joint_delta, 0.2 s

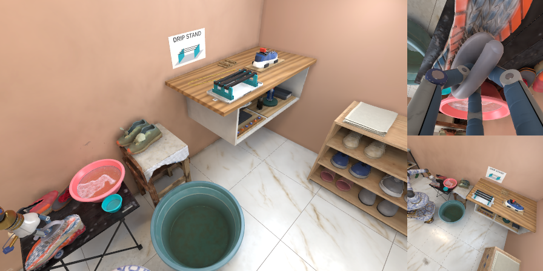R joints -109 69 -70 82 52 63 -17, 302 500 567, 28 -6 -96, 55 83 10, 0, tips 0 -7 145, 5 2 145, -5 2 146. Torso joints 211. Base. Camera 32 -282 1409, 75 15 -64, 16 -99 -5

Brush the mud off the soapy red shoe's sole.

R496494534477470492547531t500523485i472485475m530483472
